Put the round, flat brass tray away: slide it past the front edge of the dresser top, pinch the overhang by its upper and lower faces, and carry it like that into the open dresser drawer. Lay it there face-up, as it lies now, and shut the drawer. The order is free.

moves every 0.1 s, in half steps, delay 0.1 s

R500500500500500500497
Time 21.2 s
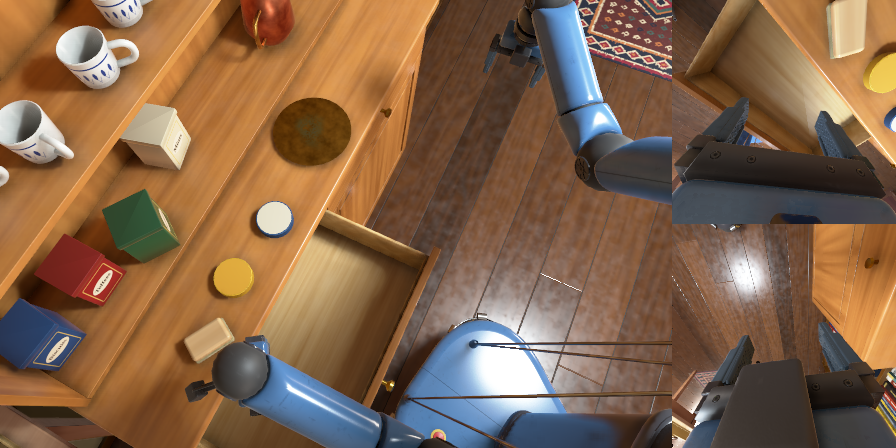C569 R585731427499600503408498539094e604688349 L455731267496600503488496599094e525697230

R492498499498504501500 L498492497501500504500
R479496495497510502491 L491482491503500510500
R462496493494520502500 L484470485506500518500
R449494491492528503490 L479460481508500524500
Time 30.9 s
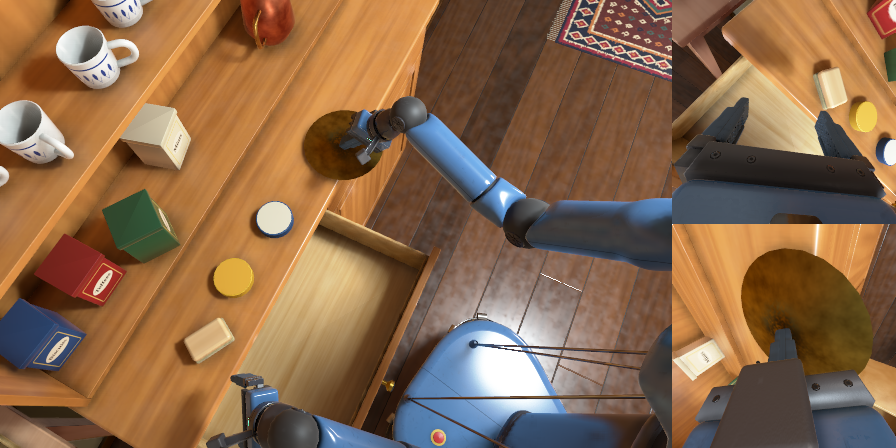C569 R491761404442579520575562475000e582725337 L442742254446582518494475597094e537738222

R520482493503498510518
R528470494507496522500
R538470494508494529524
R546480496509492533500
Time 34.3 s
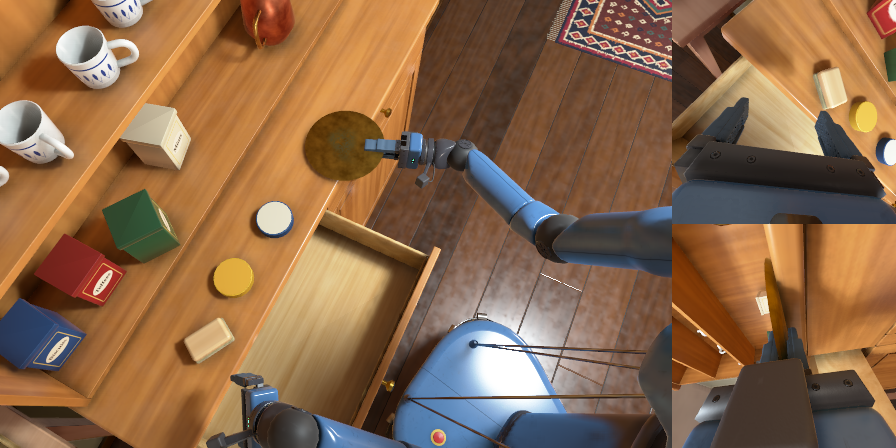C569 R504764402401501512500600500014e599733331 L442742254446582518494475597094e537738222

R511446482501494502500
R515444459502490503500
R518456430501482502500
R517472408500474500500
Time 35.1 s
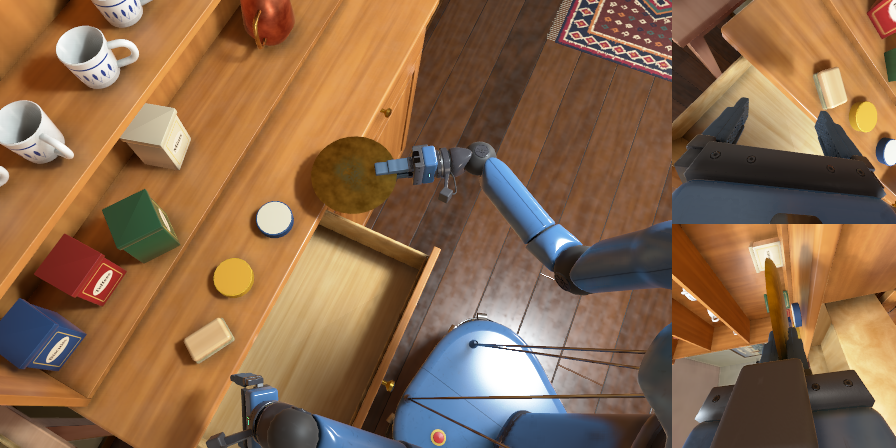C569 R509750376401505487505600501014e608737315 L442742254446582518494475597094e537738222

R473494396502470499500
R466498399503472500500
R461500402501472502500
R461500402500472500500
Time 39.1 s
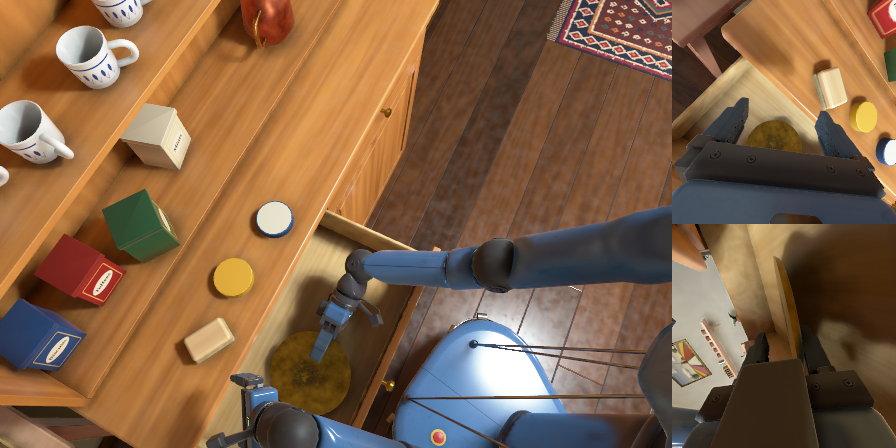C569 R475793282456541420520591536055e564722315 L442742254446582518494475597094e537738222

hold
R501500502
R502504503505498496500
R503512508512498493500
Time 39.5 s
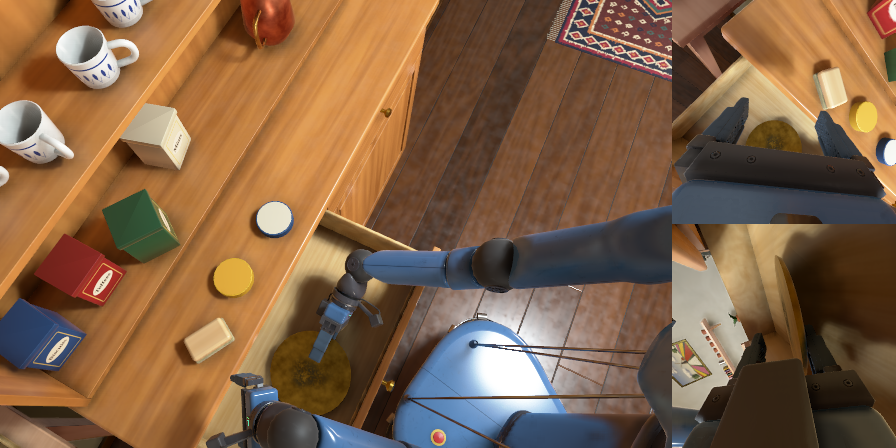C569 R475793282456541420520591536057e564722315 L442742254446582518494475597094e537738222

R505520511520500490500
R509524513525502487500
R510522517522500486500
R509518519519500489500
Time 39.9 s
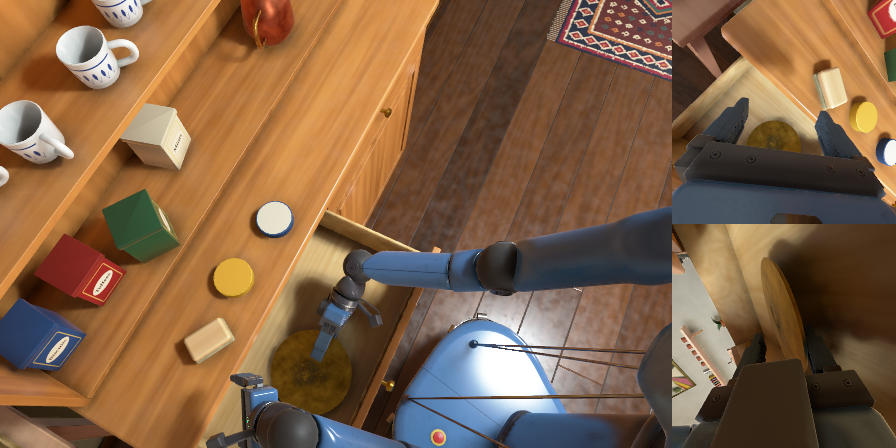C569 R476797284460555427526584548057e567724313 L442742254446582518494475597094e537738222

R510510520514500492500
R513506521511500495500
R513502521509500496500
R514500519506500495500
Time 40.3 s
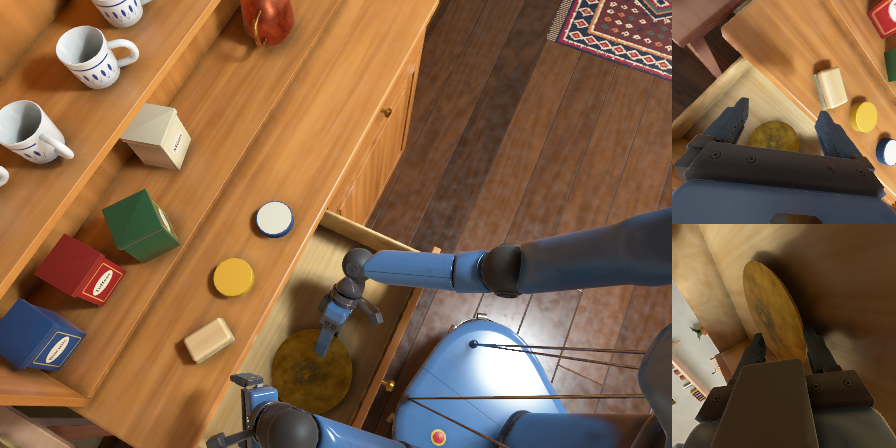C569 R478800289464565433532576557057e569725313 L442742254446582518494475597094e537738222

R511500519505500496500
R509500519506500498500
R507500510
hold
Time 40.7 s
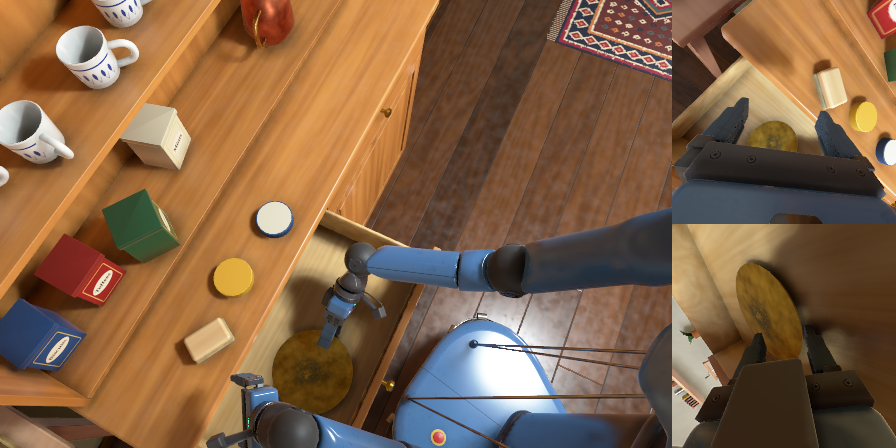C569 R480800293465569437533572561057e572727313 L442742254446582518494475597094e537738222

hold
R500500500
R500496500
R501480504502502499500
R506462508503506498491
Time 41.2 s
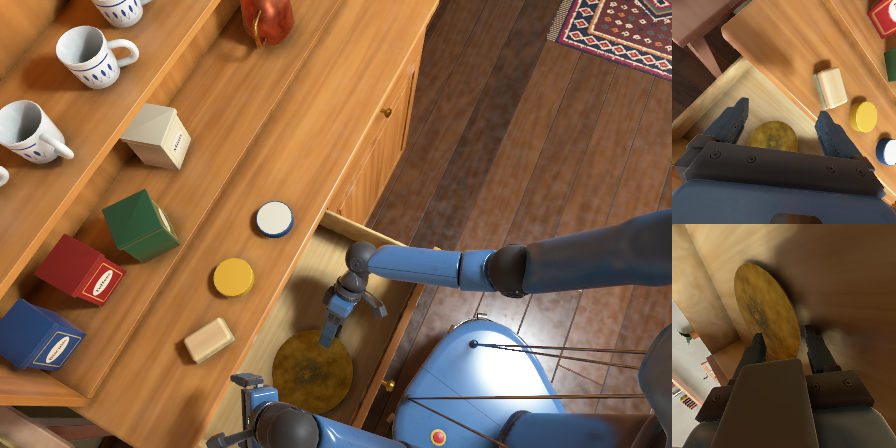C569 R481800293465570437534572561057e573727313 L442742254446582518494475597094e537738222

R513438508505510496500
R521420505505512496474
R530410500503514498500
R539408496502514499472
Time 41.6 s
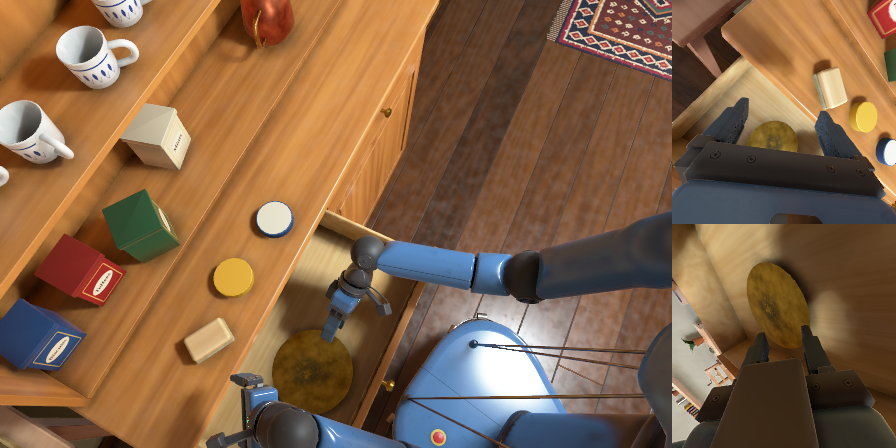C569 R483787295463572442539569561041e582732311 L442742254446582518494475597094e537738222

R549414489503514498500
R557424483503514498492
R571440475502516496500
R581460468502516496500
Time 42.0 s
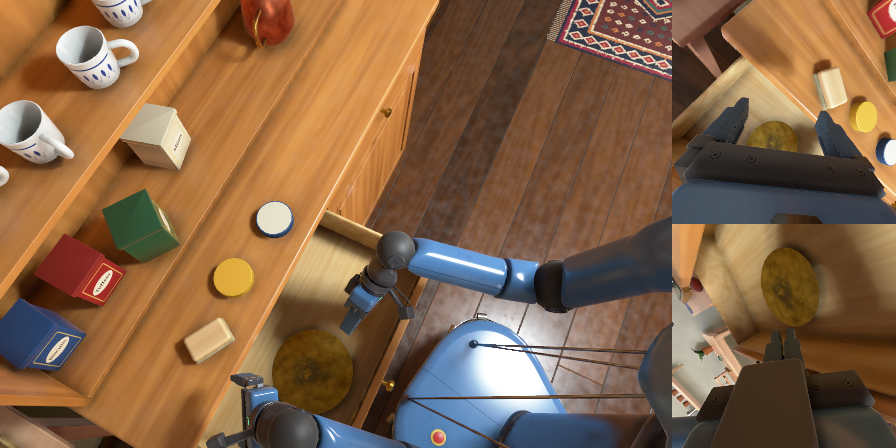C569 R494768293457575449547567558007e596736307 L442742254446582518494475597094e537738222

R589480462502516496500
R592492460502516496493
R592498460502514496500
R587506463503514498500
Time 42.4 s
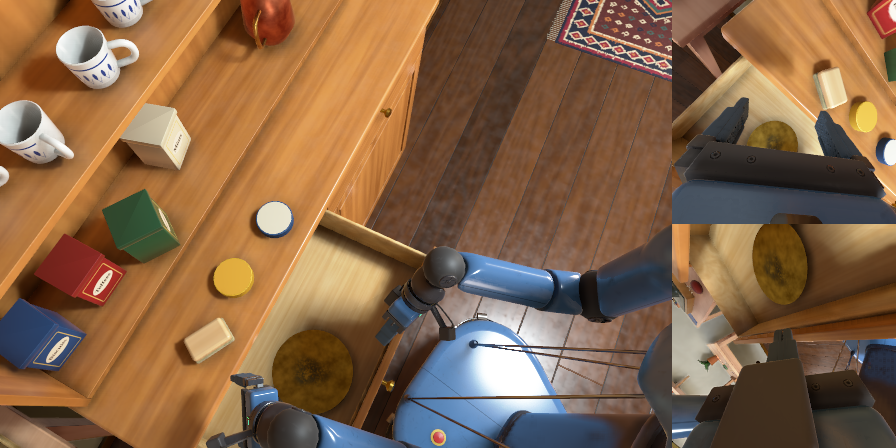C569 R513762286453577456556564552000e617739303 L442742254446582518494475597094e537738222

R572532470503516498500
R551560478500516497500
R521578492499514498500
R495582504500510500500
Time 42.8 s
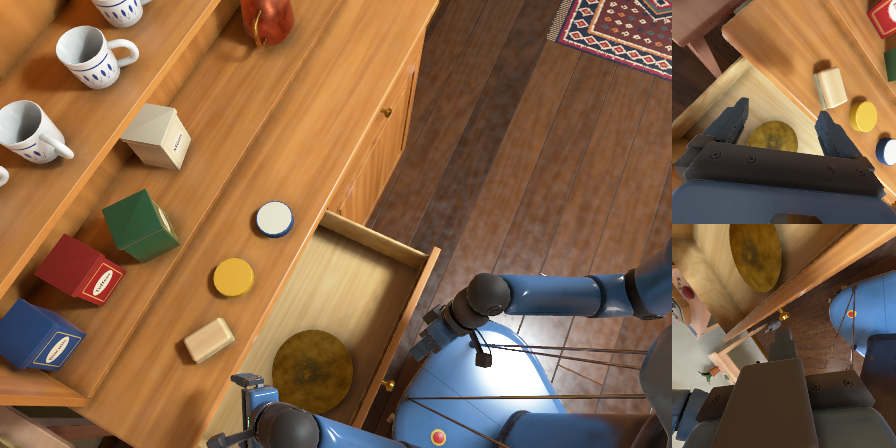C569 R529769279450579464564562546000e637736304 L442742254446582518494475597094e537738222

R481562509
R477534512500502500500
R486514508
R497504502
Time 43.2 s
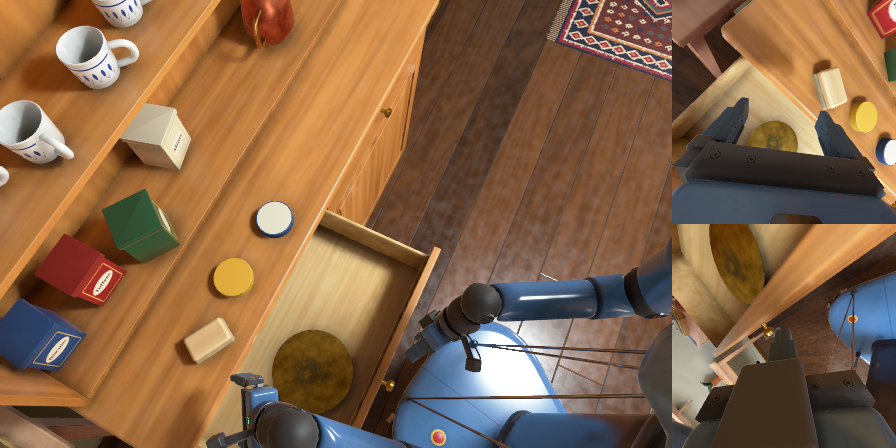C569 R526783281448579466566562543000e636736304 L442742254446582518494475597094e537738222

hold
hold
R484498509
R467500516
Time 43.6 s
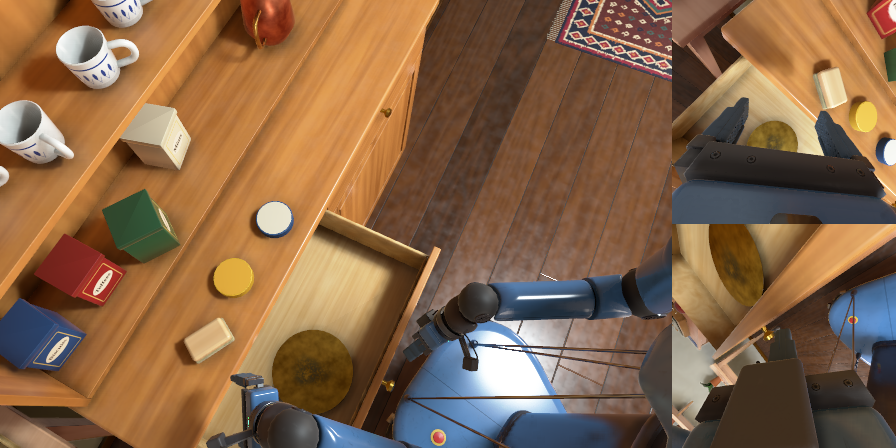C569 R526783281448579466566562543000e636736304 L442742254446582518494475597094e537738222

R455500520500506503500
R444500526498512507500
R418500537495520514500
R400500546495524516500
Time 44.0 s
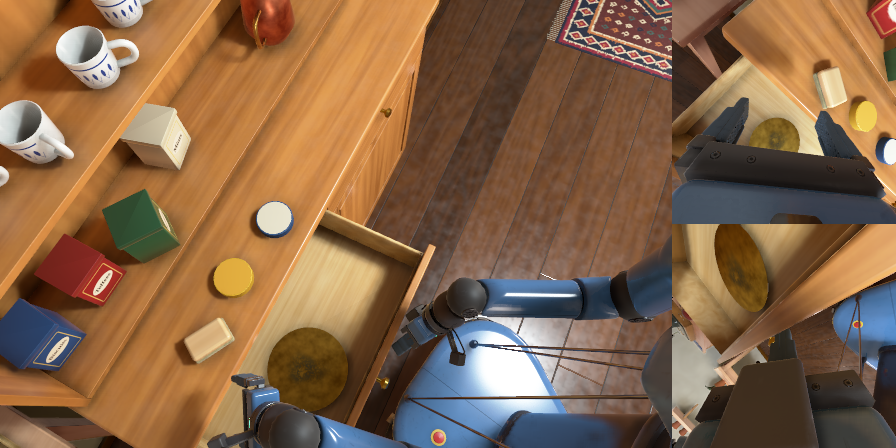C569 R518783285446578467567563540000e629737303 L443741254445582518494475597094e537738222

R392500549493526518500 L494504502
R392500549493528518500
R394500548496528518500 L496502501
R398500547496526518500
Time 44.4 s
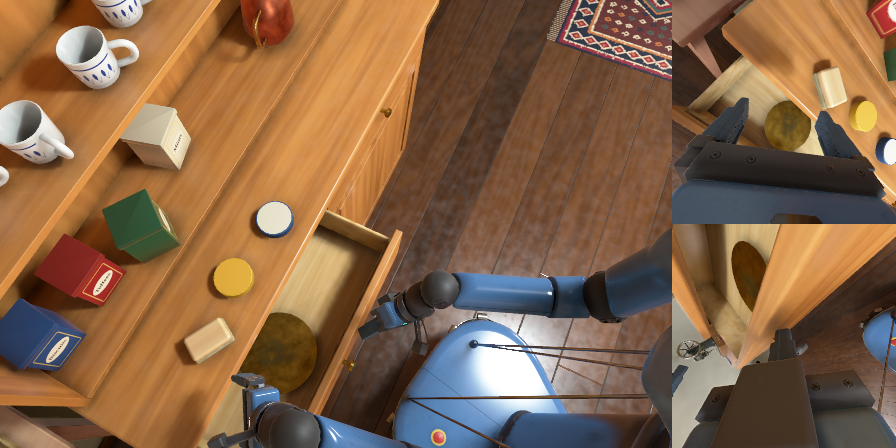C569 R498784294432569474565572524000e617739303 L442742254446582518494475597094e537738222

R398500547497526520500
R397500548499526518500
R397500548499526518500
R398500547497524517500
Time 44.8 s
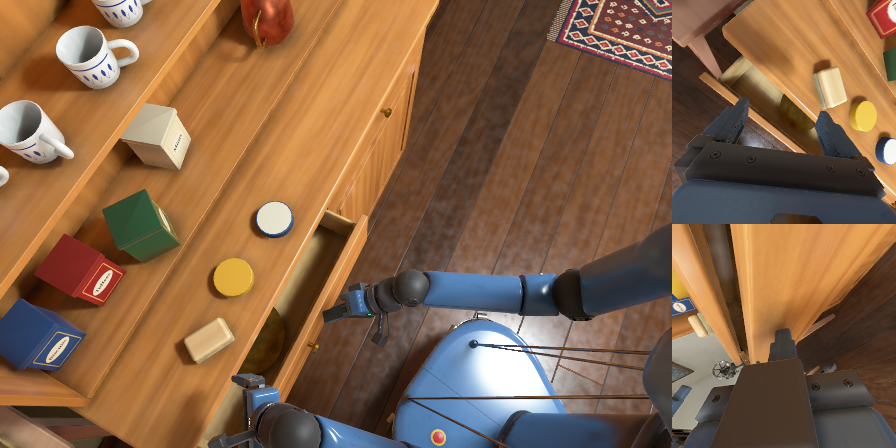C569 R477784304420559487558581511000e602738305 L442741254445582518494475597094e537738222

R409500542497522517500
R424500535498518514500
R446500525499512508500
R465500516499508506500
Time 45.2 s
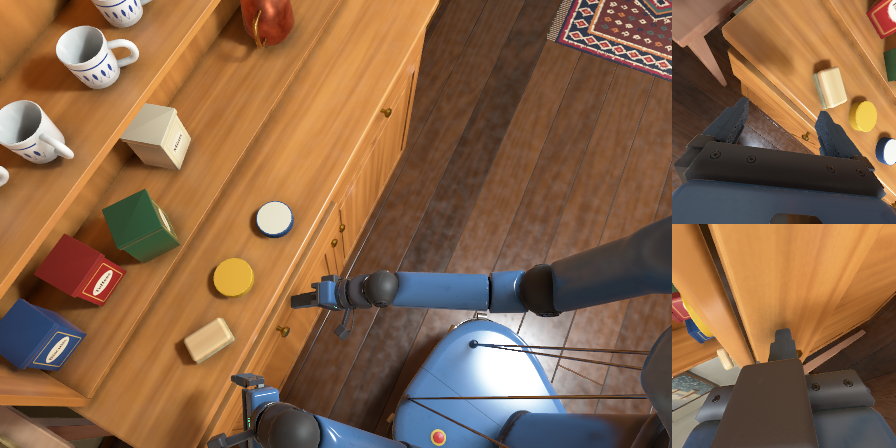C569 R459784312413549500549587500000e586734306 L442742254446582518494475597094e537738222

R474500512
R477500512
R477500512
R477500512
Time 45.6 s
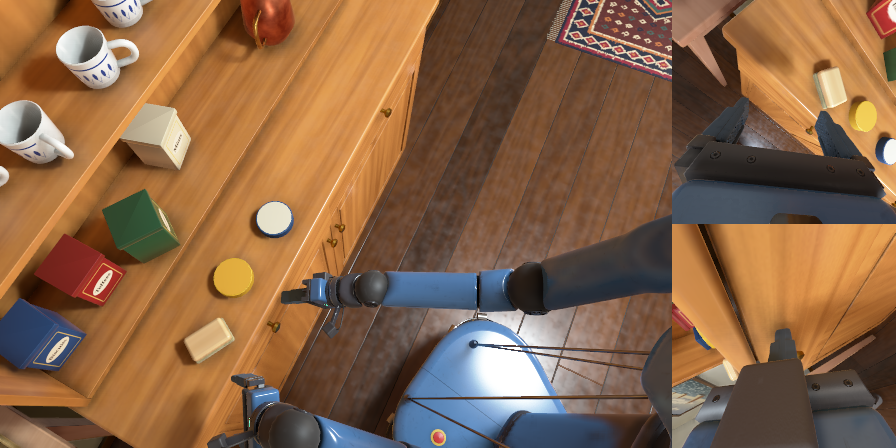C569 R454784314412547502547588499000e581732306 L442741254445582518494475597094e537738222

R478500511
R498504501500500500510
R497506500499500498505
hold
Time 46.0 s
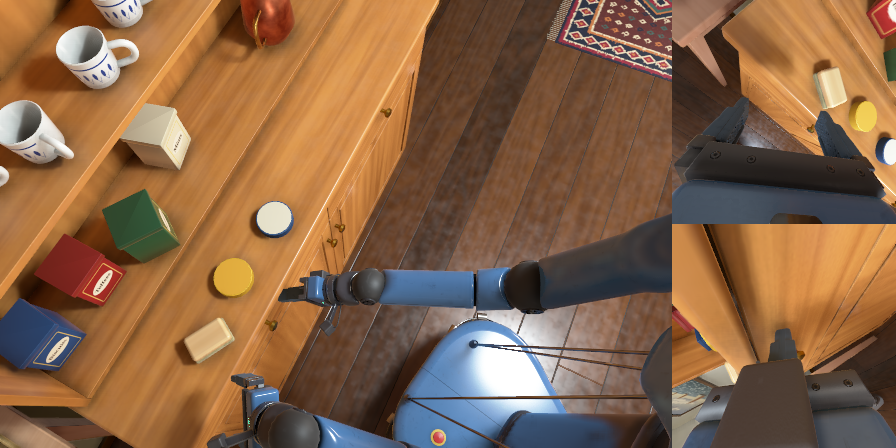C569 R453784315412547503547588499000e580731307 L442742254446582518494475597094e537738222

hold
hold
L500500500
R502498496501500502511
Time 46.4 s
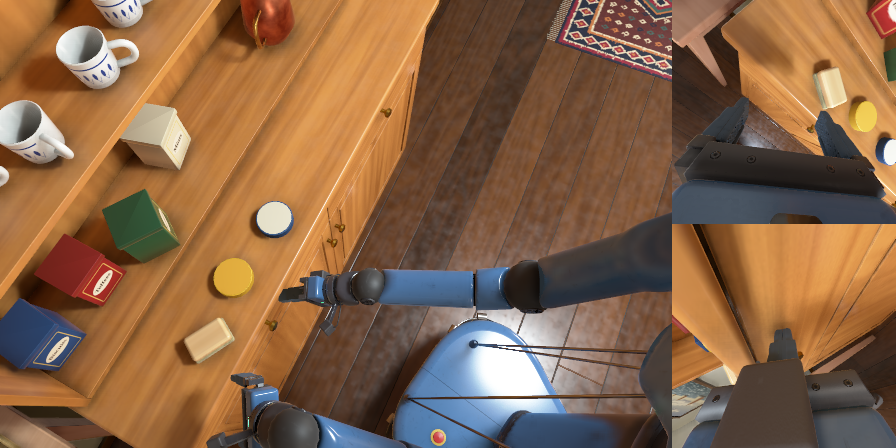C569 R453785315412548502548588498000e580731307 L442742254446582518494475597094e537738222

R519498489
R543498478499500498540
R567494466500500493540 L502498499
R579488459500498490540
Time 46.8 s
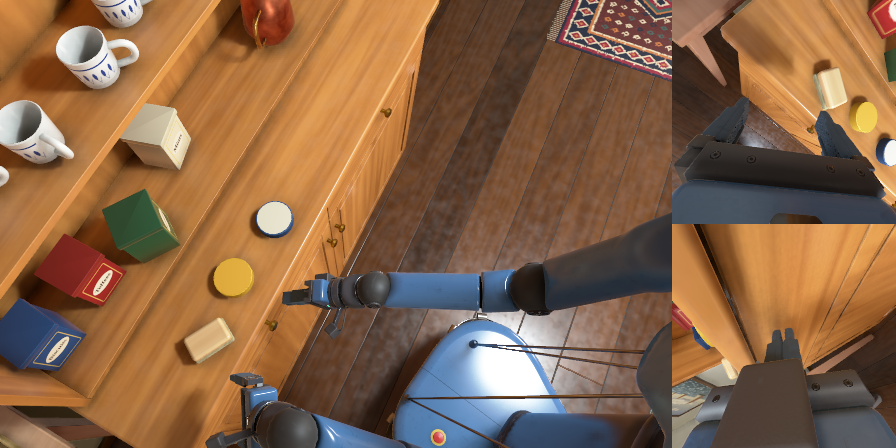C569 R457784313412548503548588498012e585734306 L442742254446582518494475597094e537738222

R582482460501498484540
R573480464500500480540
R553482474499500486539
R533490484500500490500
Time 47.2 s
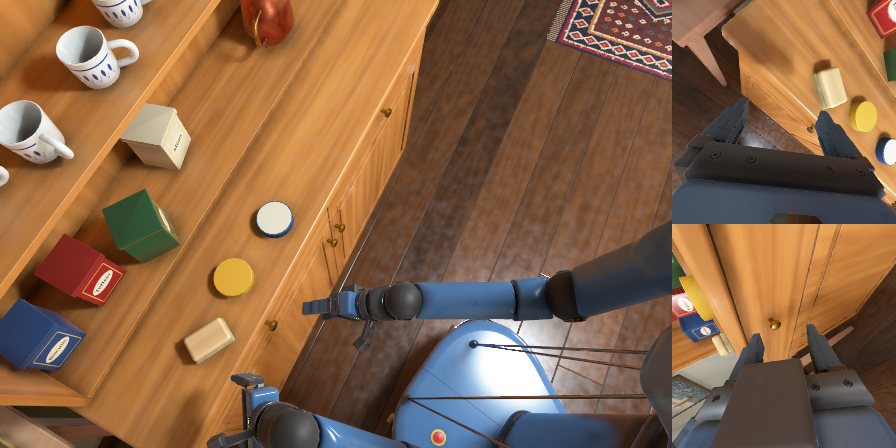C569 R475781305418558502558582499070e602738303 L442742254446582518494475597094e537738222

R514496492
hold
R500500500
hold
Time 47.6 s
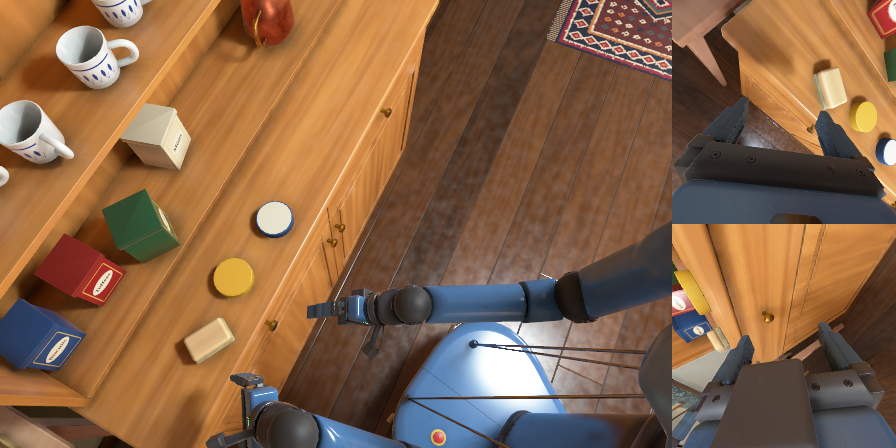C569 R479779302421561503561579499094e605738303 L442742254446582518494475597094e537738222

hold
hold
hold
hold
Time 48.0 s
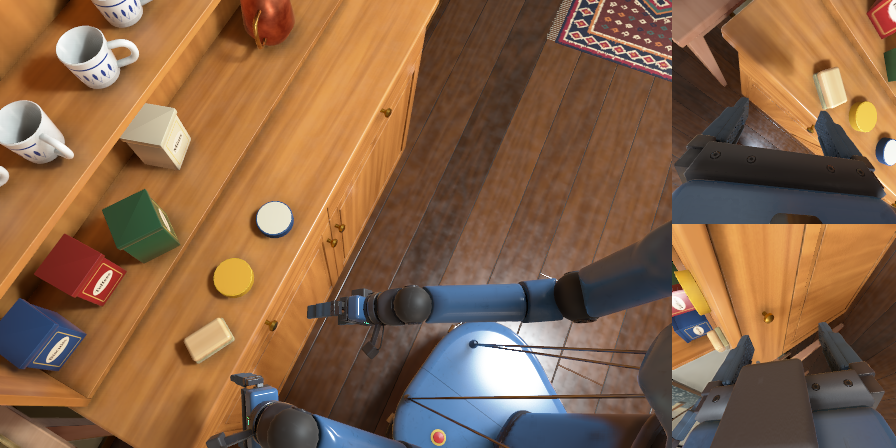C569 R479779303421561503561579499094e605738303 L442742254446582518494475597094e537738222

hold
hold
hold
hold
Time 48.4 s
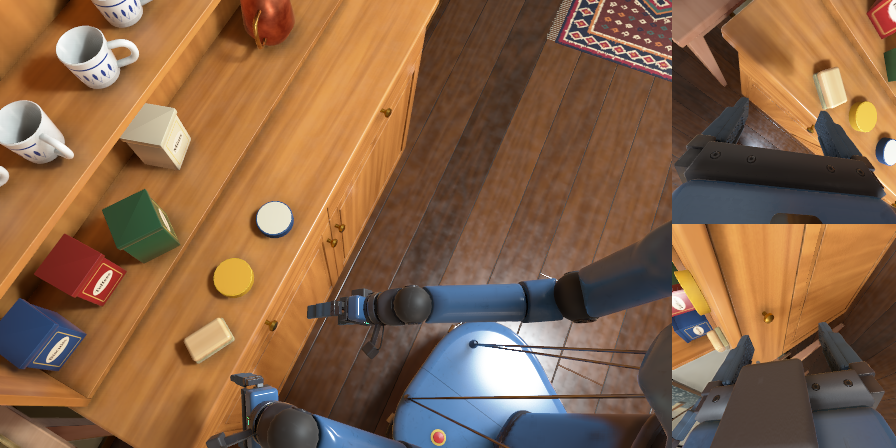C569 R479779303421561503561579499094e605738303 L442742254446582518494475597094e537738222

done
